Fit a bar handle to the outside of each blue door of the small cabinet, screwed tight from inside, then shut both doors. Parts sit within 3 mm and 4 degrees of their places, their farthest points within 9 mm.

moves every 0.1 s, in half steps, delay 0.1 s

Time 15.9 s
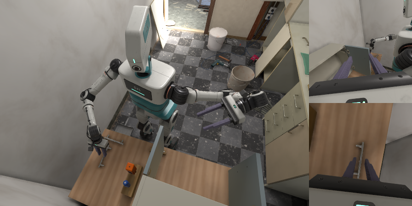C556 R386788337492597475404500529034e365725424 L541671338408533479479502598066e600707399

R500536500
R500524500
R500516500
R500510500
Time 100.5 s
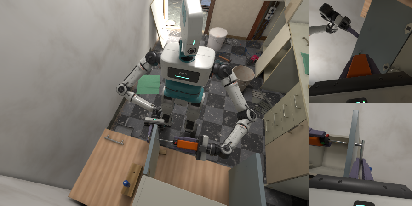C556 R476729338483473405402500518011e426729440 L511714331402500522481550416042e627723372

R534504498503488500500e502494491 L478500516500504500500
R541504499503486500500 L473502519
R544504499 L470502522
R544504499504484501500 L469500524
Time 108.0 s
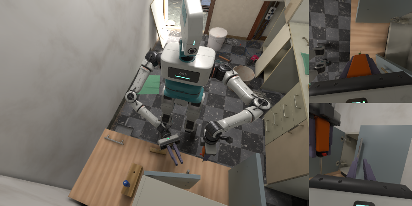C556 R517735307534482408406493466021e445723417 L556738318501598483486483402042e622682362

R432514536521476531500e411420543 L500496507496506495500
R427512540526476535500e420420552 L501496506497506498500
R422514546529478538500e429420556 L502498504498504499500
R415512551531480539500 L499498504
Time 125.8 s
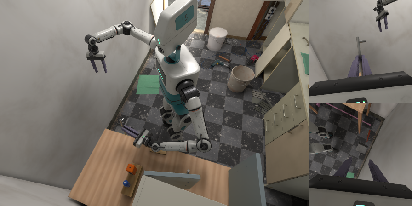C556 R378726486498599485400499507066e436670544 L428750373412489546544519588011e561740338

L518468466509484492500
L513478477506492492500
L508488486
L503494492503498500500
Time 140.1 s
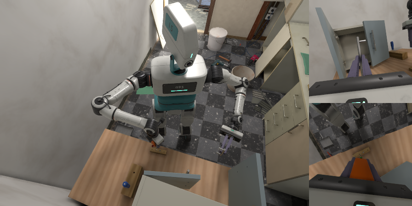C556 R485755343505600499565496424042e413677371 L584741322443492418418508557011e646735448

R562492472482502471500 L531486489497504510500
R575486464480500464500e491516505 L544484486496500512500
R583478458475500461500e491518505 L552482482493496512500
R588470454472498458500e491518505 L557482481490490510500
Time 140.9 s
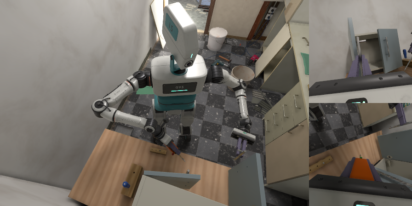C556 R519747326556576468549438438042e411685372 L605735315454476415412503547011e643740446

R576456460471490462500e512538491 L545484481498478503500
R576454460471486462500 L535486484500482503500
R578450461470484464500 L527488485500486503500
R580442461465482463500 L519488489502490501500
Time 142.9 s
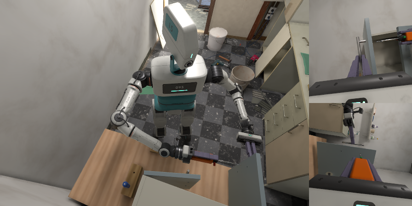C556 R565714306598500479500400500042e437692356 L617730304474474407404500527011e636748442

R511500496 L487500455
R511498496 L486500456502500501500
R510498497 L487500467
R508498499 L487498480
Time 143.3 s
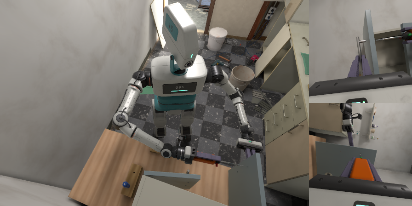C556 R568714305598500479500400500042e439692355 L614730294474475407404500527011e635749432

R508498499 L487498490
R506498499 L488500496
R503500500 L491498498
R503500500 L494498501
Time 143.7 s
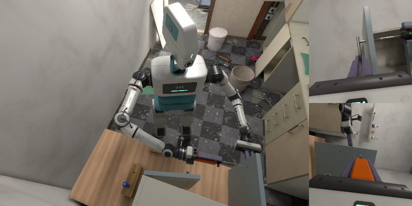C556 R569714304598500478500400500042e441692355 L611730293474475407404500527011e634750431

L496498502
hold
hold
hold
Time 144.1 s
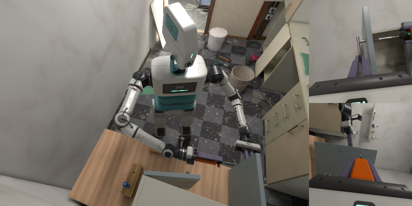C556 R569714304598500478500400500042e441692355 L611730293474475407404500527011e634750431

hold
R511498499 L499500502
R520498497
R522498497499502502500
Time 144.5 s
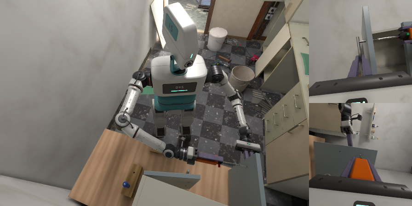C556 R571714304598500479500400500042e442693354 L611730293474475407404500527011e634751431

R518498496
R520496500
R523496503
R511498499 L500498503
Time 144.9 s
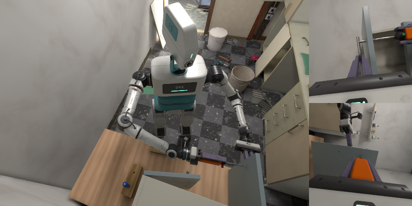C556 R575714303598500478500400500042e445693353 L611730293474475407404500527011e634751431

R502498497 L502498504
R500498500 L500496503
L500496500
L498496499
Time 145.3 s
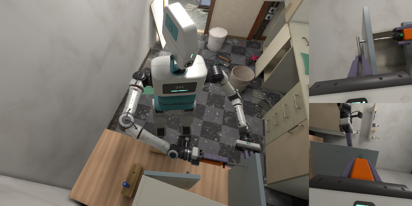C556 R576714303597500478500400501042e447693353 L611730293474475407404499527011e634750431

L498498496
L498500496
hold
L500502500
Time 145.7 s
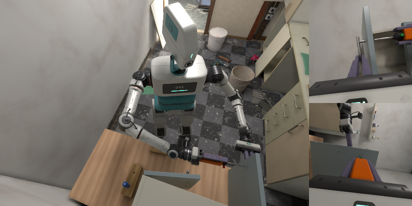C556 R576714303597500478500400501042e447694353 L611730293474475407404500527011e634751430

L500504503
hold
L501500506
L501496506
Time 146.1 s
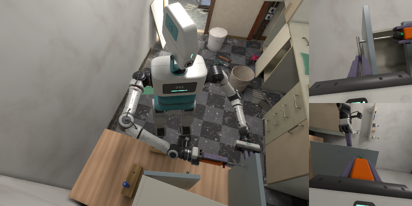C556 R576714303597500478500400501042e447694353 L611731293474475407404500527011e634751431

L500494503
L498496499
R502498501 L497498498
R506498502 L489496501498502499500
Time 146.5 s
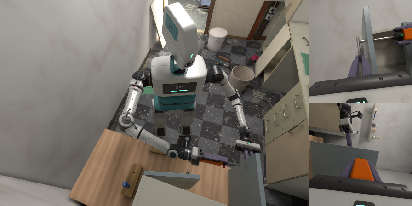C556 R576714303597500478500400501042e447694353 L611730293474475407404499527011e634751431

R513496503500498500500 L481494505497504500500
R518496503 L472492506496506499500
R522494504 L463490509494510495500
R525492507501498498500 L459488511494512495500
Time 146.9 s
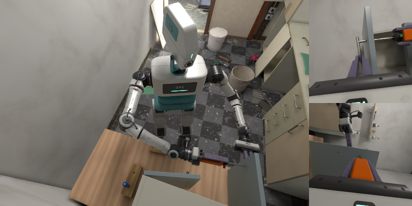C556 R576714303597501477501400501042e447693353 L610730293476474406403498526011e632752431

R530492508 L453486512494514495500
hold
R532492507
hold
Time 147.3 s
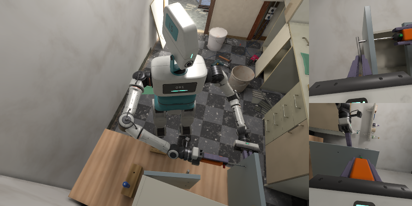C556 R576714303597500477500400500042e447693353 L610730293476474406403498525011e632752431

L454486510
hold
hold
L454486510
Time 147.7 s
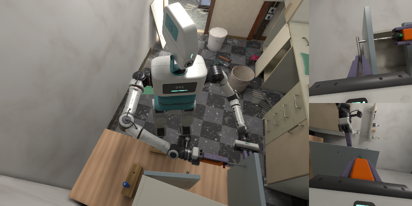C556 R576714303597501477501400500042e447693353 L610730293476474406403498525011e632752431

hold
hold
hold
L457486510
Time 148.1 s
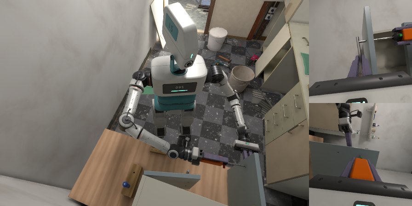C556 R576714303597501477501400500042e447693353 L610730293476474406403498525011e632752431

hold
hold
hold
hold
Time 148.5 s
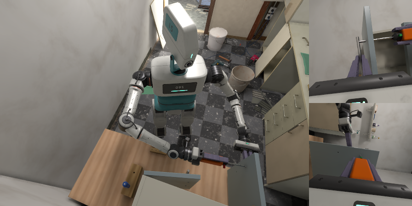C556 R576714303597501477501400500042e447693353 L610730293476474406403498526011e632752431

hold
hold
R532492507
hold
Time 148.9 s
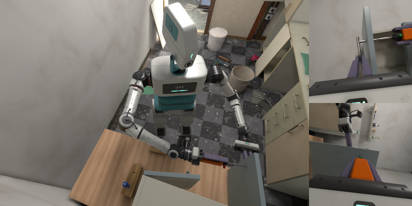C556 R576714303597500477501400500042e447693353 L610730293476474407403498526011e632752431

hold
hold
hold
R524494505 L475490506497510498500
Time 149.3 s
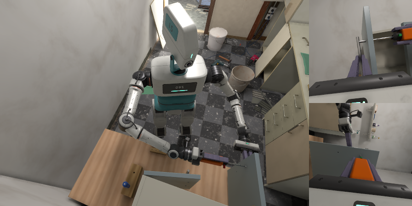C556 R576714303597501477501400500042e447693353 L610730293475474407403499526011e632752431

R515496504500498500500 L489494501497506498500
R506498502 L499496502498504499500
R498498503 L506498499500500497500
hold
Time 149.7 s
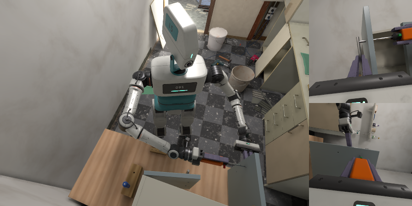C556 R576714303597500478500400500042e447693353 L610730293474474407404500527011e633751431

R498498503500500500500
hold
hold
R481498505
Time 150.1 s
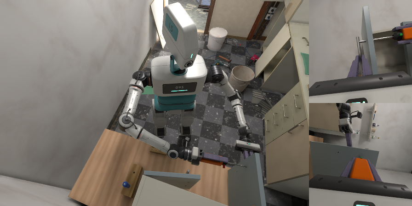C556 R576714303597500478500400500042e447694353 L610730293474474407404500527011e633751431

R459502511500502503500
R439516514501506511500
R430532519504512521500
R421548525507520530500
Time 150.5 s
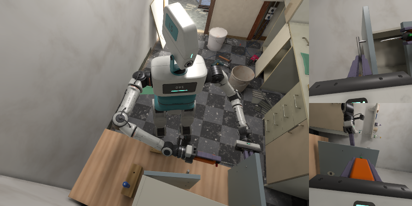C556 R566717305596506474506400499042e439693355 L611730293474474407404500527011e633751431

R416562531508522539500
R416566534509520545500e436504537 L500500500500498500500
R420564535509518545500e452482529
R426560534509516545500e467466520
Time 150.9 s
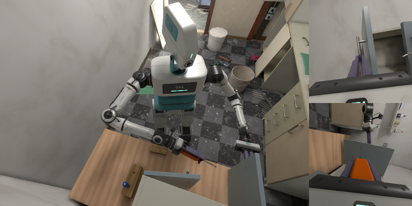C556 R545732313583539459538408489042e419696365 L610730293474474407404500526011e633751431

R428558535510514543500e480456513
R423556542515512547500
R416556547517510551500 L502500501502498501500
R414554550521506551500
